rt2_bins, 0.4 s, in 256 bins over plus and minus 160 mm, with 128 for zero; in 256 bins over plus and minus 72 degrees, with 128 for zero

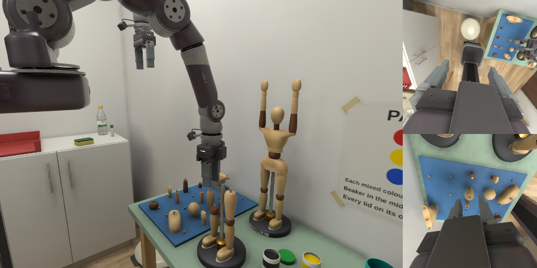R 442 -266 112, -1 -1 -100, -95 -32 1, 40. L 401 104 490, 0 0 -100, 0 -100 0, 94. Base. Camera 24 -757 400, 60 77 -21, 79 -61 0

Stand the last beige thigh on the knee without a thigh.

0 128 128 126 128 128 128 147 128 128 128 128 128 128 0 128 128 128
